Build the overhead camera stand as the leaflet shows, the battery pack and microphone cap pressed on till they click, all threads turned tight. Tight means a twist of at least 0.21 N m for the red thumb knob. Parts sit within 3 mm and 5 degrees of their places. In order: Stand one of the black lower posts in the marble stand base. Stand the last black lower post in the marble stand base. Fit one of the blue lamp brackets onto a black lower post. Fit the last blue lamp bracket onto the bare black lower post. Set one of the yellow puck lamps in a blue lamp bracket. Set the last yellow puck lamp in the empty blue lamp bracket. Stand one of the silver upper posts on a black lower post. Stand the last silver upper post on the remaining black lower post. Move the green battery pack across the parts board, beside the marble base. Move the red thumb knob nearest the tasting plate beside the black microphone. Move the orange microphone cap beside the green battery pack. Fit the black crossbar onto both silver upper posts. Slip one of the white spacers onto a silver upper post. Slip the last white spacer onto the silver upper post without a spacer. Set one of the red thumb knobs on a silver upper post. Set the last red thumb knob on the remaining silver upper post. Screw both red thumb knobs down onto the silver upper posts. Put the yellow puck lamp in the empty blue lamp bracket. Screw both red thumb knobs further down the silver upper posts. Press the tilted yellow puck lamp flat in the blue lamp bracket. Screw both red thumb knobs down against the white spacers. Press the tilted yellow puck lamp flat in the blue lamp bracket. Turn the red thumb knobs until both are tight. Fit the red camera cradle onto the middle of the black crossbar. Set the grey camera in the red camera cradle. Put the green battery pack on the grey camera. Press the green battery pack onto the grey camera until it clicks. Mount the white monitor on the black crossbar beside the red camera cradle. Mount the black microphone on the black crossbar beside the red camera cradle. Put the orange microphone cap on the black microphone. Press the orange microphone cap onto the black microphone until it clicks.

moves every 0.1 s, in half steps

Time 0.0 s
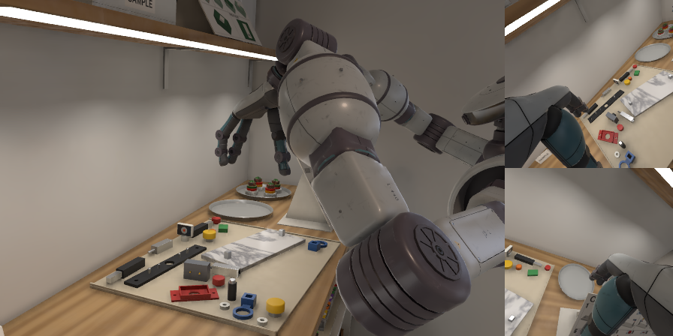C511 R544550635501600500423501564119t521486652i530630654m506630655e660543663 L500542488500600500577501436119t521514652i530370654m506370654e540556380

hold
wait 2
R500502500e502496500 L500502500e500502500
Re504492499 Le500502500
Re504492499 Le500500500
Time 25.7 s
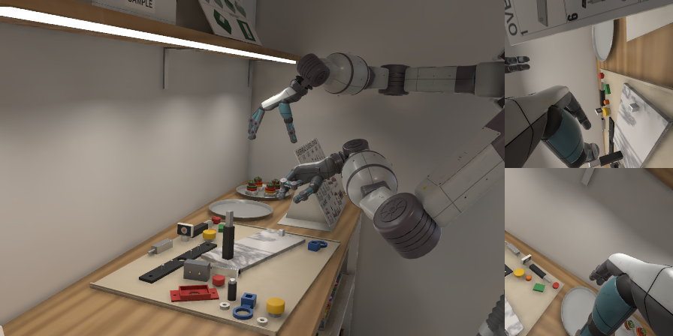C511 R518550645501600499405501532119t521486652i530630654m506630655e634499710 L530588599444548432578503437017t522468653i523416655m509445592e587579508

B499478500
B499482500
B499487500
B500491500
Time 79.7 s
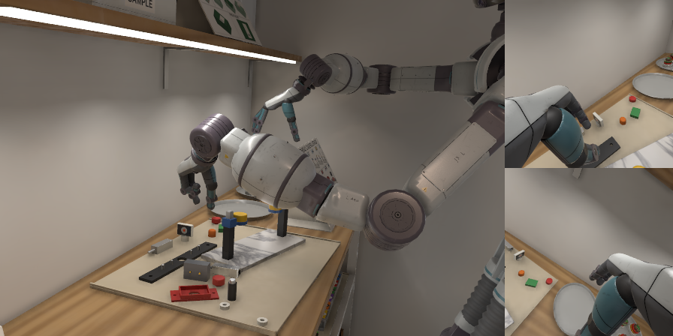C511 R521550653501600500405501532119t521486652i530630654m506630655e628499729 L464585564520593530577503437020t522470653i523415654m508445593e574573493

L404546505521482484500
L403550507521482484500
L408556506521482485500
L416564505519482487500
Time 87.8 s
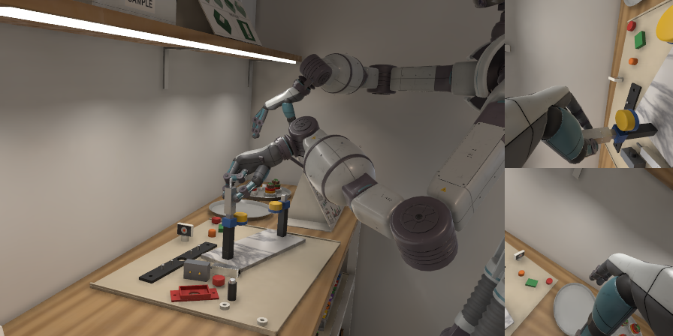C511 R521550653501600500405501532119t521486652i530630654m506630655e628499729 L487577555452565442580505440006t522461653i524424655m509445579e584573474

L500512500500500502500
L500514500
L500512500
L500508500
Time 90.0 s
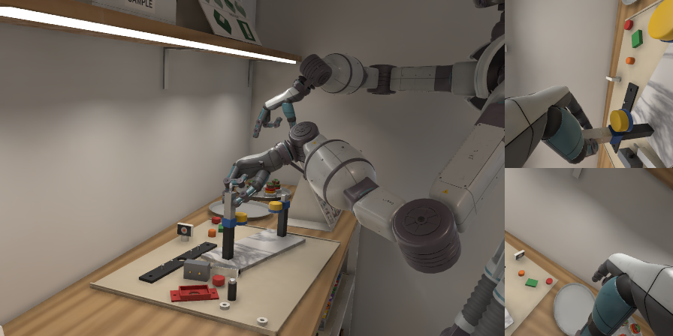C511 R521550653501600500405501532085t521486652i522629653m508555593e628499729 L487580555451565442580506440006t522461653i524424655m509445579e586574474

L502504502t501492498i501508498
Lt500501500i500499500
L500502500
hold
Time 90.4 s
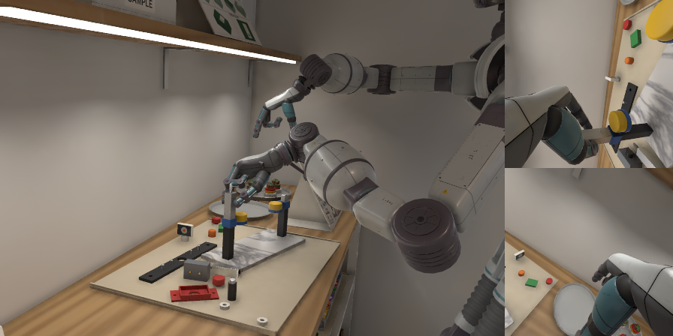C511 R521550653501600500405501532085t521486652i522629653m508555593e628499729 L487581555451564441580505440009t522462653i523422655m509445579e585574474

R500498498t500502500i499491502 L500498500t501500500i500500499
R503488492502498500500t500505501i500488502 L500486500t501502500i500499500
R508480479502494500500t500508501i500486501 L498468498t500506500i499495500m500500502
R515490452506486501500t500509501i500489500 L496448489505502497500t500507500i499493500m500501506
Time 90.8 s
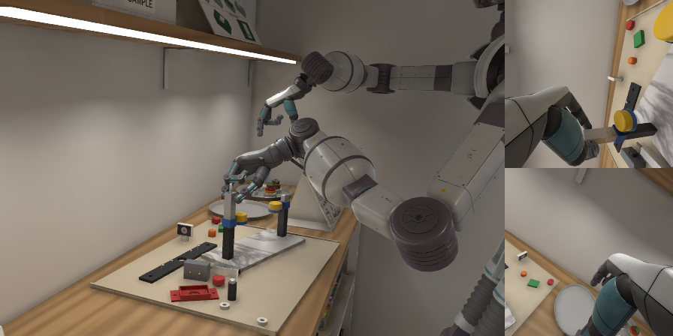C511 R522548652500600501405500530074t522491653i522617655m508555593e627498729 L487578555451564441580505440012t522465653i523421655m509445580e585573475

R524512423510478500500t500510500i500490500 L491438480512502490500t499504500i499495500m500501505e480470484
R532530404512472500500t500510500i500490500 L488444465519500483500m500501509
R533538396514470501500t500511500i500489500e457508470 L484454456526500478500
R533546394514468501500t500511500i500489500e451510465 L482470454529500477500t500499500m500500506
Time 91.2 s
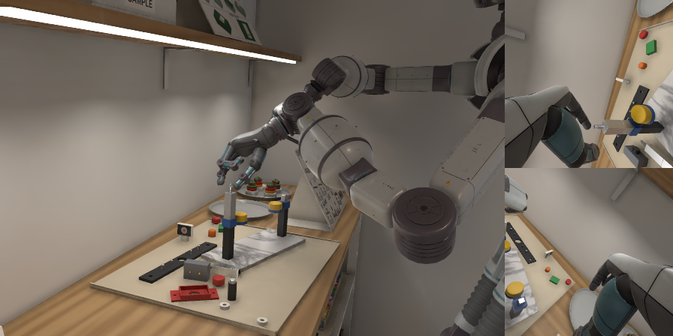C511 R529554631498599510400498509051t522506653i522601654m508555593e620499723 L485566548460578452580504439018t521469653i523415655m509446590e582568470

R533544394512468500500t500511500i500489500e449514458 L480480454529500477500
R535546397512470500500t500511500i501489500e447518454 L480490452529500477500m499499502
R535546397512470500500t500511500i501489500e444518449 L482494452529500475500
R533546396512468500500t500510500i501490500e443518445 L482496452529500475500
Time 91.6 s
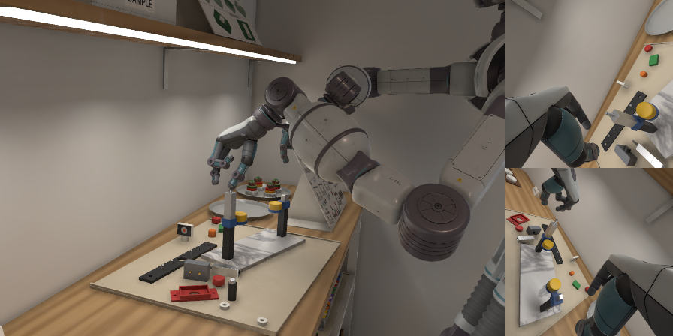C511 R536564610495598519401497486031t522520653i523587654m508554593e608502714 L482564539475592470580502440018t522468653i523415655m508445592e583564464

R533548396512468500500t500510500i500496500e442518439 L480500452529500477500
R525548397514468502500t500510500i500496500e443518433 L480502452528500479500
R513550397513466504500t500505500i500501500e442520427 L482506454528502479500
R494552399513464504500t501509498i502487497m500500498e445520423 L485512459526502478500
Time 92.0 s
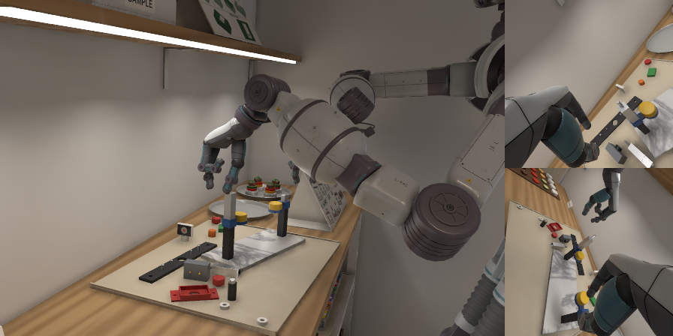C511 R540574588487595527408498462019t522530653i523584654m508554593e596506699 L479565530491599490580502440018t522468653i523415655m508445592e585563461

R475556404513464506500t499500500i500499500m500499500e449520424 L486518465522500482500
R456552409511464508500t499502500m500500501e457516425 L488522476514500488500
R446554415508464510500t500510498i500494499m500500499e462518430 L494526487507500493500
R439552424508466510500t503527492i504475491m500500496e467516433 L499518494
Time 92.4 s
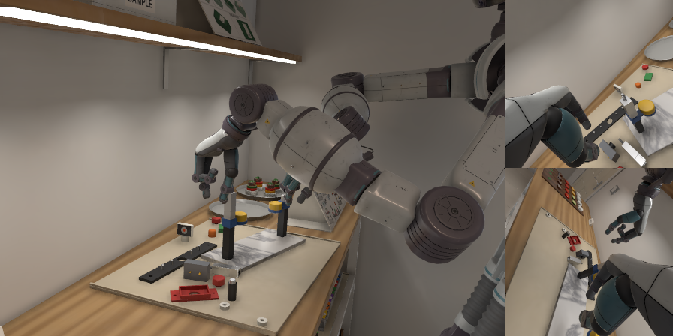C511 R530585569474592531421498439006t522538652i524576653m509554592e585510683 L477570526499600500580501440018t522468653i523415655m508445592e586564460

R432550429508466510500t500499501i499503501m500500501e471516436
R425546432508466512500m500500502e475514437
R422550435508468512500e479516437
R418548436506468511500i499505501e481516438
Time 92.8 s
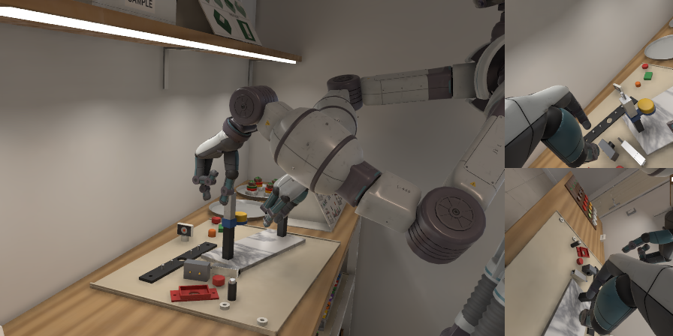C511 R514596554461587530437498422013t521534653i523582655m509554593e579513668 L477570526499600499580501440018t522468653i523415655m508445592e587564460

R415546440506468511500e481512436
R417548440506468511500e482514434
R419546443506468511500e489534435
R422540447506470511500e502564445
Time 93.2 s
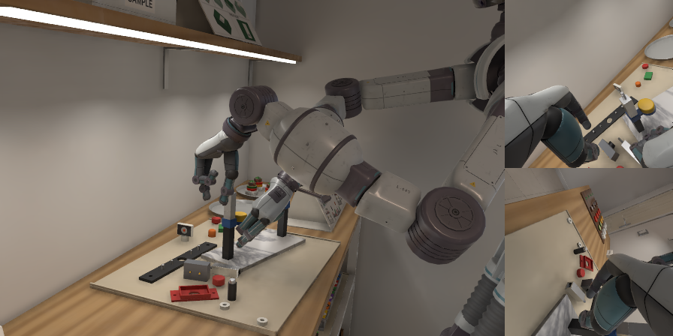C511 R497605541448582524457500410014t521533653i523582655m509554593e575516652 L477570526499600499580501440018t522468653i523415655m508445592e587564460

R431538455504474511500e512582453
R449532466503482509500e513574464
R463518479501488506500e511552475
R479510492e508528489
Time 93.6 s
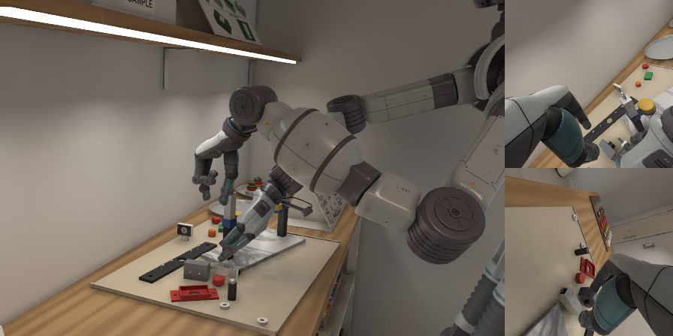C511 R487611533442579519469500405014t521533653i523582655m509554593e577529643 L477570526499600499580501440018t522468653i523415655m508445592e587564460

R492502499500496502500e504512499
R498498502e502504502
Re502504502
hold
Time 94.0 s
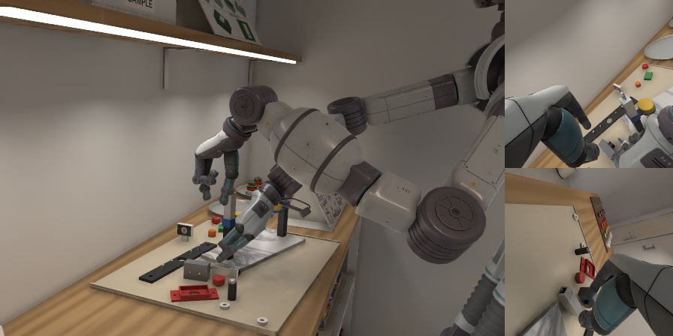C511 R486611533441579519470500405014t521533653i523582655m509554593e578531643 L477570526499600499580501440018t522468653i523415655m508445592e587564460

hold
R500512500
R500522500e509530496
R500532500e517550495
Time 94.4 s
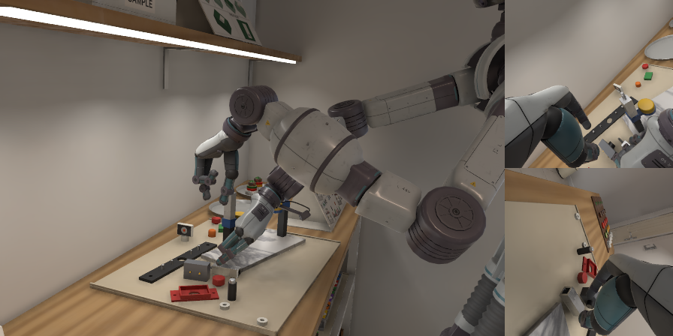C511 R486614533442579519470500405014t521533653i523582655m509554593e578533643 L477570526499600499580501440018t522468653i523415655m508445592e587564460

R498534500500502500500t500503500i500497500e519556493
R498530502t500506500i501494500e518548493
R500524500t500506500i501494500e515536495
Rt500505500i501494500e511518498
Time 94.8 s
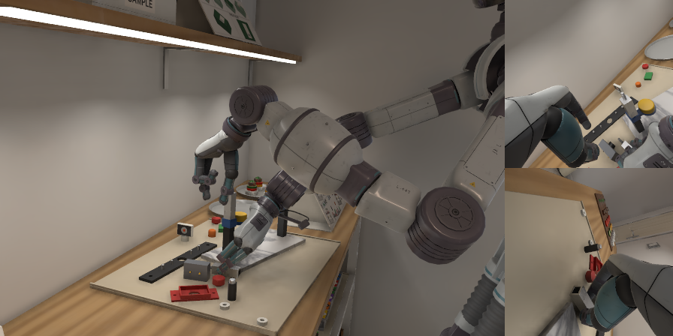C511 R486619533442579519469500405008t521538654i524578655m509554593e582543641 L477570526499600499580501440018t522468653i523415655m508445592e587564460

R502504500t500504499i500496499
Rt501511496i501488496m500500497
R500500500t502519494i503481493m500499496
R500488498t503521493i504480493m500500496e504508503
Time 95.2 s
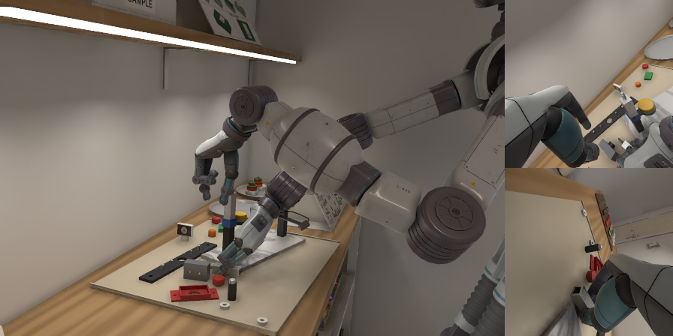C511 R486619533442579519469500405005t521539653i524575655m509554590e583544641 L477570526499600499580501440018t522468653i523415655m508445592e587564460

R500474500t503521493i504480493m500500496e509516506
R500466500i503480493m500500496e511518508
R500462502m500500496e503504509
R502478500m500500496e499498506
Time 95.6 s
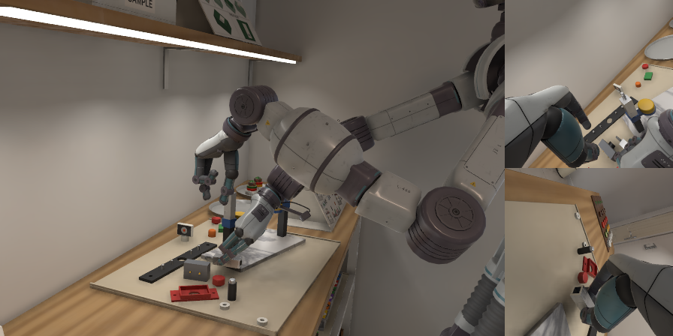C511 R486612533442579519469500405005t521539653i524575655m509554585e584546643 L477570526499600499580501440018t522468653i523415655m508445592e587564460

Re500498502
Rm500500496
R500500498
R502498498500498500500
R509500497500494500500m500501498
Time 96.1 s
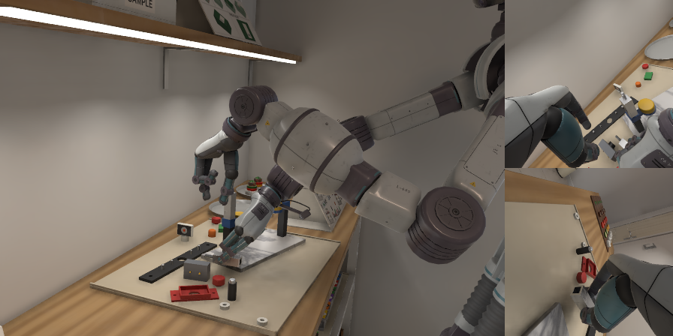C511 R486612533442579519470500405005t521539653i524575655m509554580e584546643 L477570526499600499580501440018t522468653i523415655m508445592e587564460

R517500497500490500500
R530502491498484500500
R539502487498476500500e508504526
R550504485498470500500e509508530
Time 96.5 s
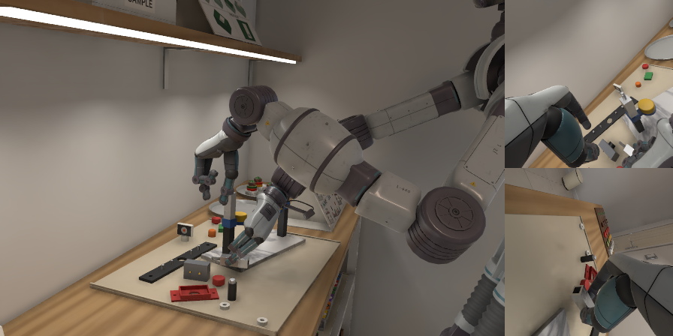C511 R492612531440579511481500402005t521539653i524575655m509555579e585546647 L477570526499600499580501440018t522468653i523415655m508445592e587564460

R556504484498466500500e502494533
R560504482498464498500e493472529
R558504484498464498500
R554506481498464498500 L500500500
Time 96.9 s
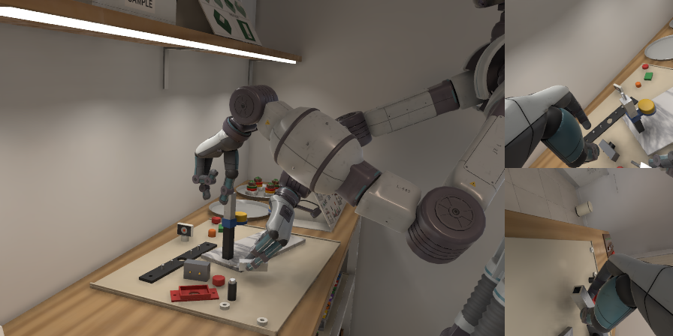C511 R504613527439579495506499400005t521539653i524575655m509555579e584542653 L477569526498600499580501440018t522468653i523415655m508445592e587564460

R554508481498466498500
R550506485498468498500
R547506486498470498500
R543508485498472500500
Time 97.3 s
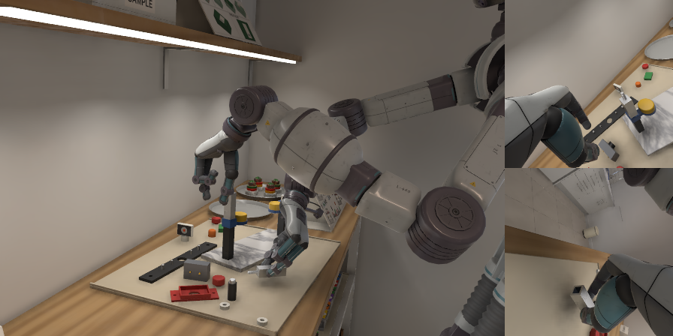C511 R515615523442579480529498404005t521539653i524575655m509555579e580532655 L477570526499600499580501440018t522468653i523415655m508445592e587564460

R539510487500474500500
R530514491500480498500e502512498
R519514493498488498500
R511510496498494498500
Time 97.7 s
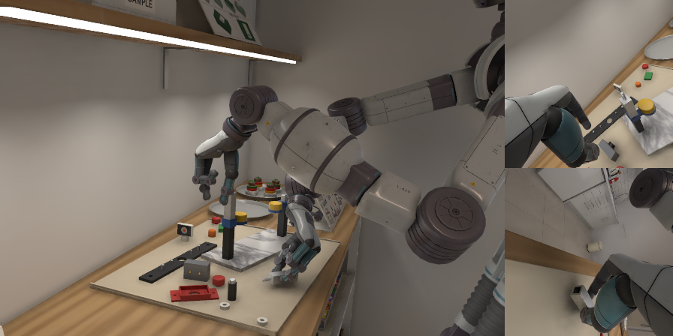C511 R521617521446579472542497409005t521539653i524575655m509555579e581533655 L477570526499600499580501440018t522468653i523415655m508445592e587564460

hold
hold
hold
hold
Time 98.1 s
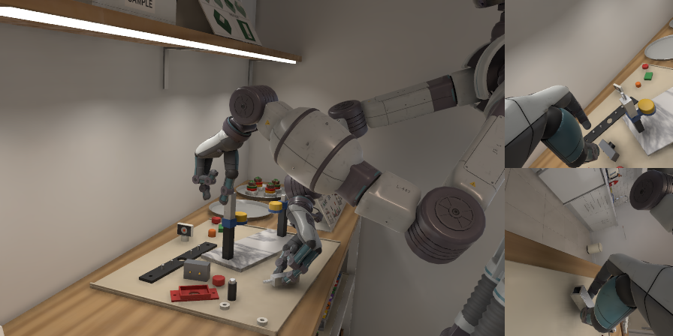C511 R522618520447579471544496410005t521539653i524575655m509555579e581534655 L477570526499600499580501440018t522468653i523415655m508445592e587564460

hold
R500500502
R500502502502500500500
hold
hold
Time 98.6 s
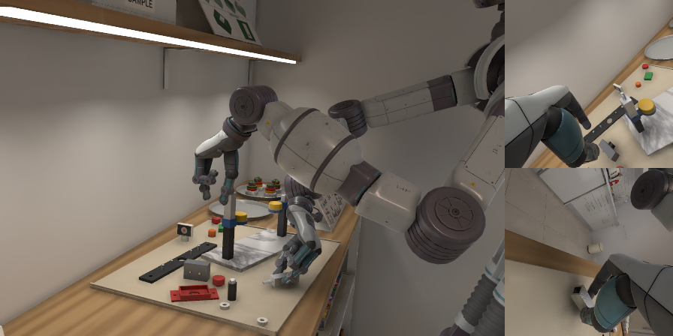C511 R522618520447580471544497410005t521539653i524575655m509555579e581534655 L477570526499600499580501440018t522468653i523415655m508445592e587564460

R500500500
R500502500
R500504500
R500506500t503515496i503484495
R500506500t501505499i501495499
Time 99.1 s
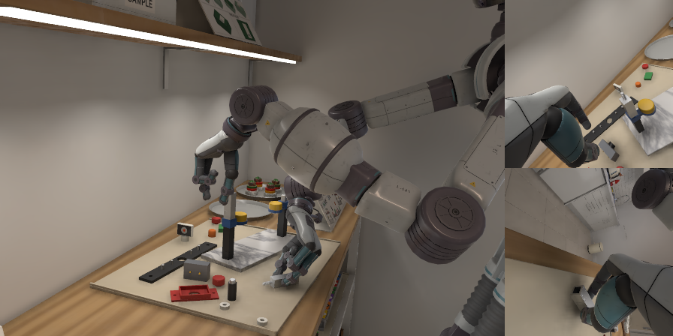C511 R522619520446580471544497410006t521539653i524576655m509555579e581535654 L477570526499600499580501440018t522468653i523415655m508445592e587564460

Rt500499500i499500500
R500502500i500501500
R500502500i500501500
Rt500500499
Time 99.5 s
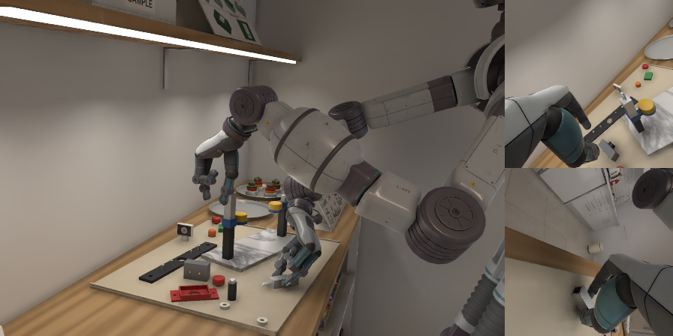C511 R522620520447579471544497410009t521537653i524578655m509555579e581535654 L477570526499600499580501440018t522468653i523415655m508445592e587564460

R500498500t500498500i499502500 L502502500t500501500i500499500
R502486500t500494500i499507499m500500502 L508508499503502496500t500502500
R503470507t500494500i499507499m500500505 L517516495505506493500
R510452522501500496500t500496501i499504500m500497507e493456529 L528530491510510490500
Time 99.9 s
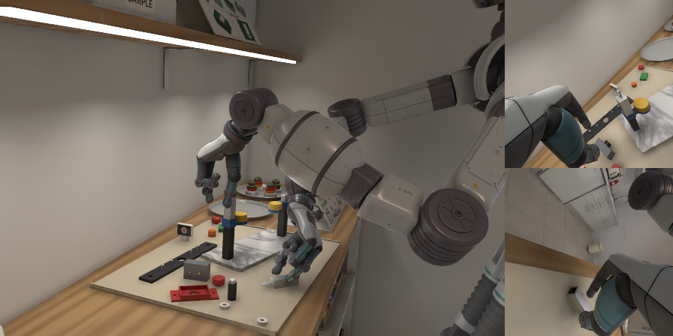C511 R523616521447580471544497410017t521532653i523584654m509555582e581533656 L480572526502600502578500438020t521470654i523415655m508445593e588565459

R519442542503500492500t501499500i500501500m500498509 L540542491513512484500
R529442564506500489500m500498505 L550552491516516480500
R536448580509500485500m500500503e511450573 L557560488518518479500
R541454589509500483500m500500503e518454579 L559564488518520477500
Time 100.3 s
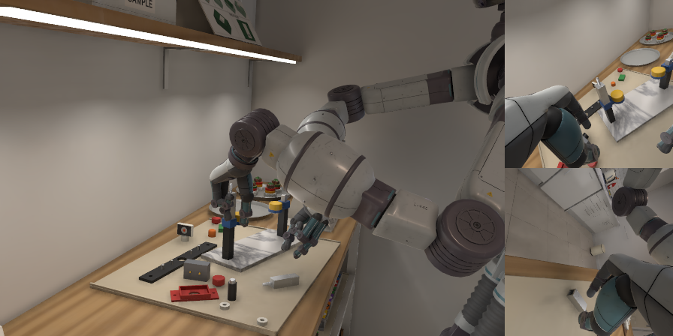C511 R530604536453585476543498410016t522532653i523584654m509552589e581521668 L491584524516598513570498429020t521470654i523415655m508445593e595569457

R544458591509498481500e525458578 L559562488519520475500
R544464593509498481500m500501502e529462576 L559562488519520475500
R544466593509500481500m500501501e531464575 L559564488521520475500
R544466593509500481500m500501501e534466571 L559566488519520475500
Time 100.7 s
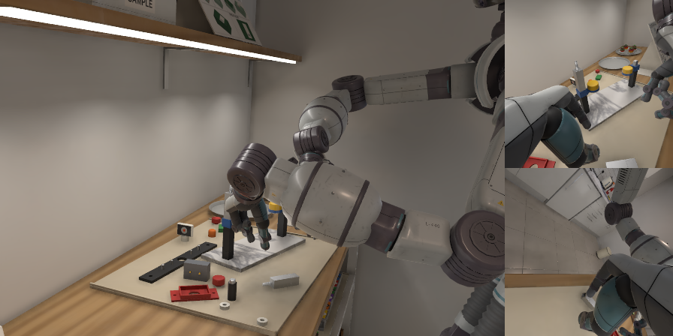C511 R539597555464591481543498410017t522532653i523584654m509553592e587513684 L505597522535591523558498419020t521470654i523415655m508445593e602573456

R542464593509500481500m500501501e536468570 L557564488518518477500
R542462593509500481500e539468566 L552556491516516479500
R544466593510500479500e541470564 L546550492514516480500
R544464593509498481500e544466561 L533534496511512486500
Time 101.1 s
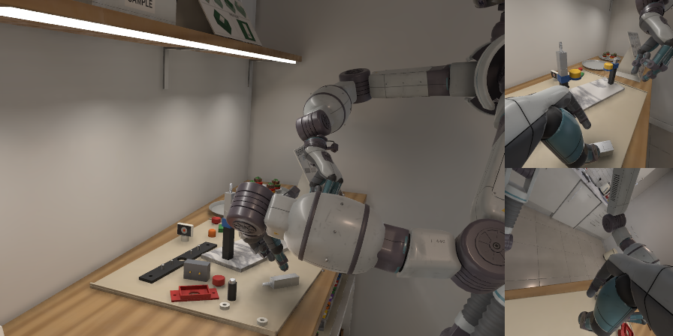C511 R549589575475596487543499410017t522532653i523584654m509554592e595506699 L515608520550582527548500412020t521470654i523415655m508445593e606578458

R542466593509498481500e546468559 L523526496508508491500
R544466591509500481500e547470557 L513514498503504494500
R544466593509500481500e549470556
R544466593509500481500e550470552
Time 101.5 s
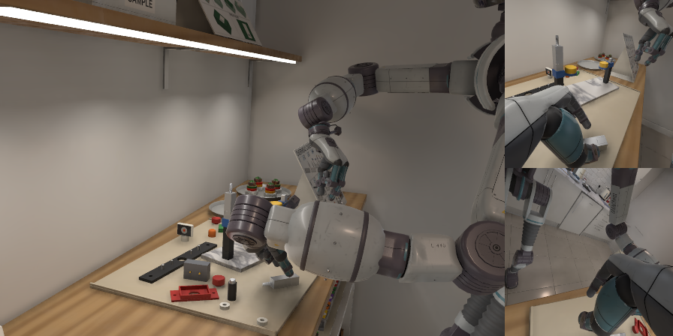C511 R559582595487599493543499410017t522532653i523584654m509554592e606499712 L518610520554579528546501411020t521470654i523415655m508445593e607579459

R542466593509500481500e550472548
R540470584509500481500e545476541
R535472573509500483500e541478534
R527480556506500487500e530484524
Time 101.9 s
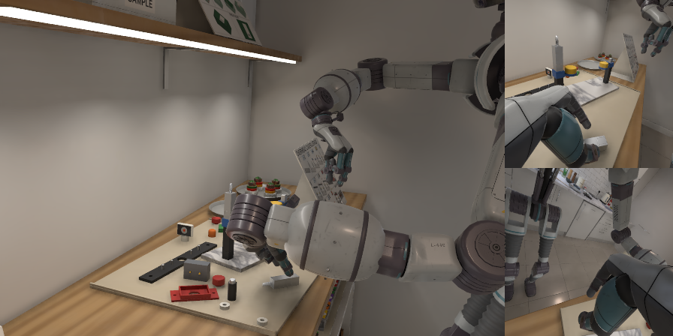C511 R567575612498600499543500410017t522532653i523584654m509554592e616494721 L518610520554579528546500411020t521470654i523415655m508445593e607579459

R518488538506498491500
R509494520
hold
hold
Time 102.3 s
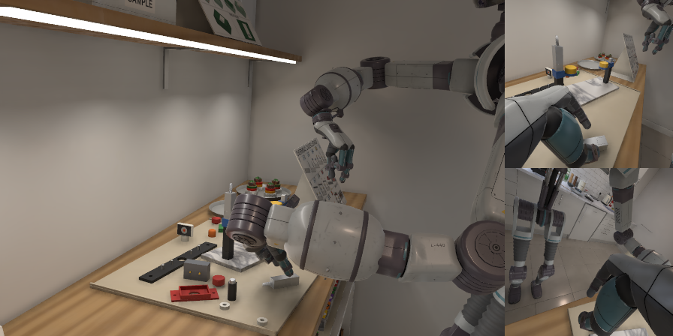C511 R569574616501600500544500410017t522532653i523584654m509554592e619493723 L518610520554579528546500411020t521470654i523415655m508445593e607579459

hold
L500510502500502500500
L498522502500504500500
L498532502500506500500
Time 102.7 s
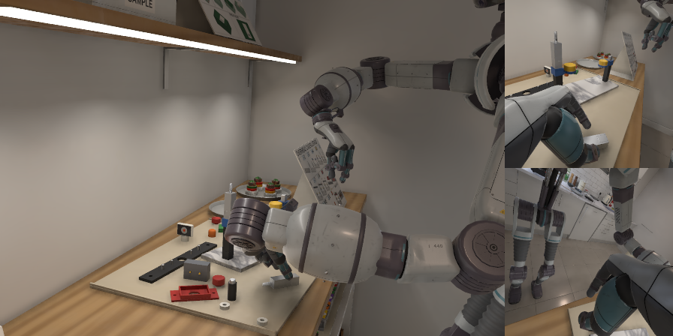C511 R569574616501600501544500410017t522532653i523584654m509554592e619493723 L518613520554579527544500410020t521470654i523415655m508445593e606579459

L498534502t500497500i500502500
L500530502t500494500i500505500
L500524500t500494500
L500512498t500495500i501506500
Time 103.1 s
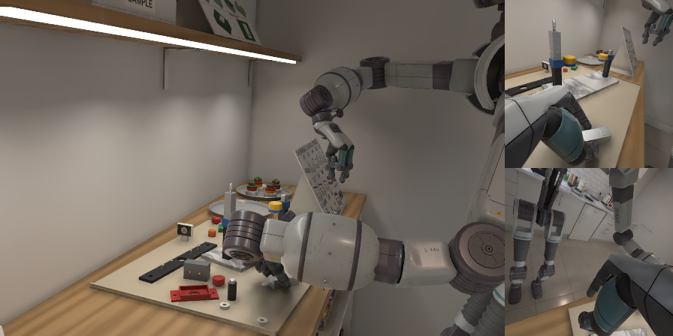C511 R569574615501600501544500410017t522532653i523584654m509554592e619493723 L517619520555579526543500410013t522465654i523419655m508445593e606580461

L500504500t500495500i501506500
Lt499495500i500505500
Lt499494500i500506500
Lt499493499i500501500
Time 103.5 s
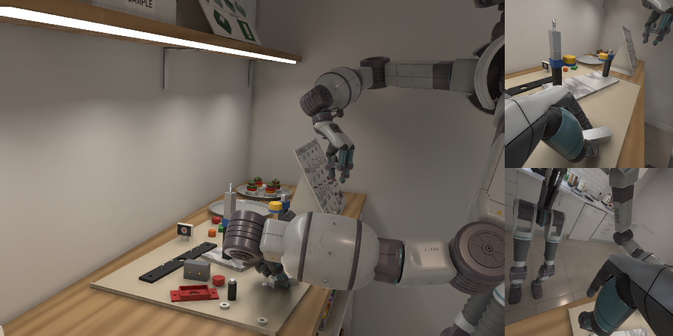C511 R569574615501600501544500410017t522532653i523584654m509554592e619493723 L517619520555580526543500410009t522463655i523424656m508445593e606580461

L500500500t500493498i501506499
L500490500t500485495i502513495m501500497
L500476502t501478492i503521492m501501496
L498464500t502484495i503516494m500500496
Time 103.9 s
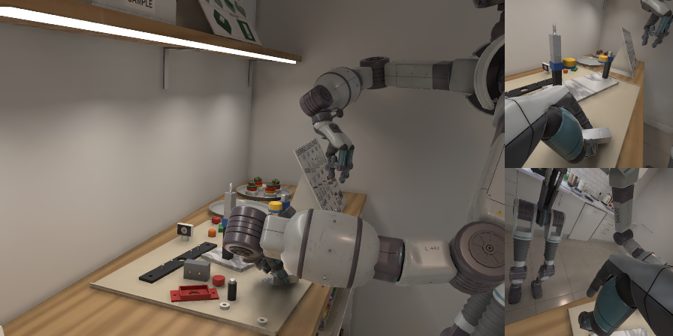C511 R569574616501600501544500410017t522532653i523584654m509554592e619493723 L517616520555580526543500410006t521461653i524424655m509446589e606580461

R500500500 L500464500t502490497i502510497m500500496
L500476500t502488497i502512497m500500496
Lt502485496i502514496m500500496
Lt502483495i502517494m500500496
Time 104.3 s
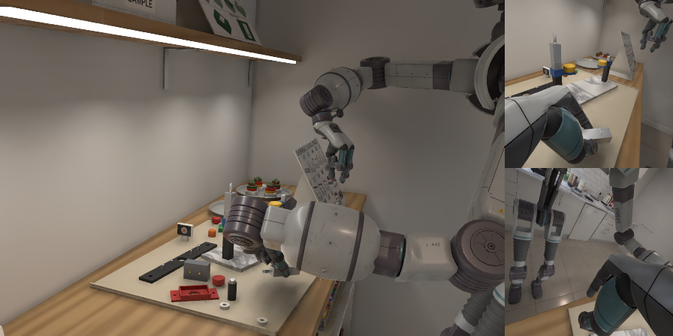C511 R569574615501600501544500410017t522532653i523584654m509554592e619493723 L517612520555580526543500410006t521461653i524424655m509445584e605578460

Lt503481495i503519494m500500496
L502498500t504478493i504521492m500500496
L507494507499504504500m500500497
L513490517498508510500m500499497
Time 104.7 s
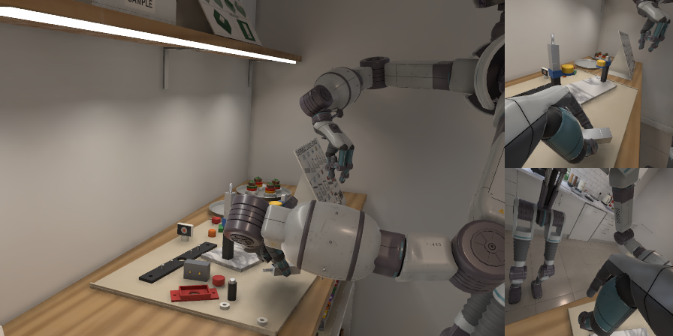C511 R569574615501600501544500410017t522532653i523584654m509554592e619493723 L518611521553581525541501409006t521461653i525425655m509445580e606579459

L521482528497510516500
L532476538496514522500
L538470548497518528500
L543466555497520530500
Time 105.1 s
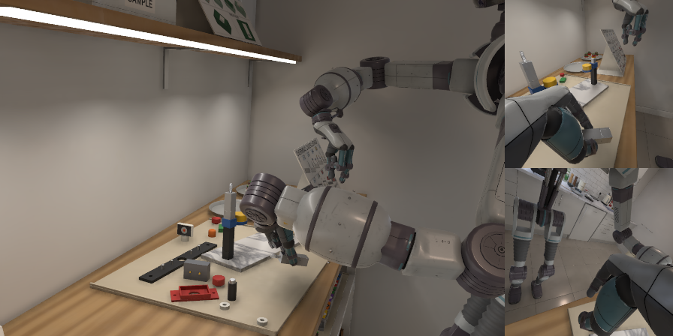C511 R569574615501600501544500410017t522532653i523584654m509554592e619493723 L525606530541590517530504405006t521460653i525425655m509444578e610579458

L545464555497520530500
L543464557497522530500
L543466556497522530500
L541466556497520530500
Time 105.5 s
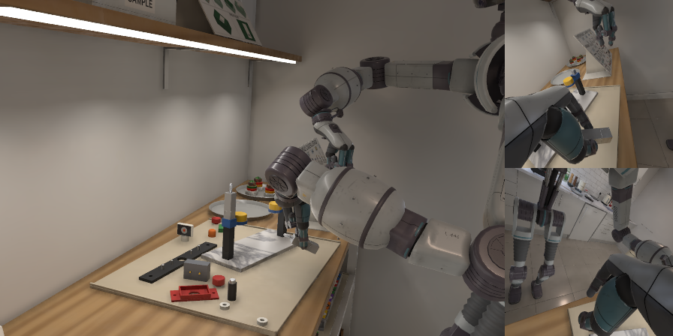C511 R569574615501600501544500410017t522532653i523584654m509554592e619493723 L533599541521597509514506401006t521460653i525425655m509444578e613580456

L534466557499520530500e509510506
L530468558503520531500t505478493
L524470559503522531500
L520470560504522531500
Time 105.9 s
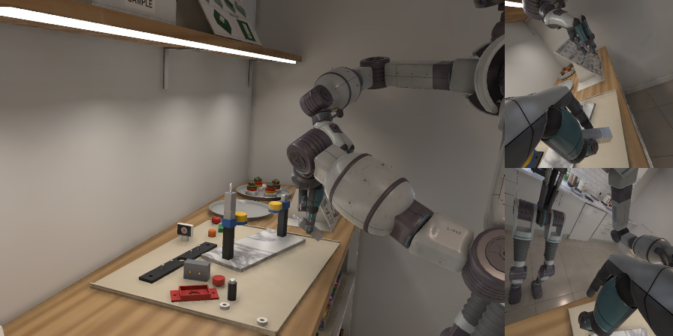C511 R569574615501600501544500410017t522532653i523584654m509554592e619493723 L538593554499600507497507400006t522461653i525425655m509444578e614581457

L511468561506520532500
L507470562506520532500
L503470562507520530500e489516528
L499472561509520530500
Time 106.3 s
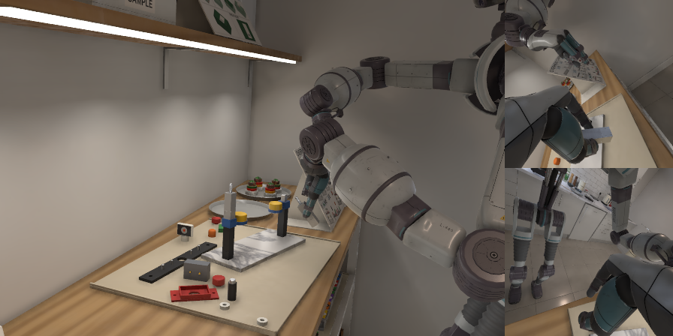C511 R569574615501600501544500410017t522532653i523584654m509554592e619492723 L539586567478597513480509402006t522461653i525425655m509444578e611584462

L493472562511520530500
L489474563513520531500
L487474563513520531500
L485476562513520529500e485516538
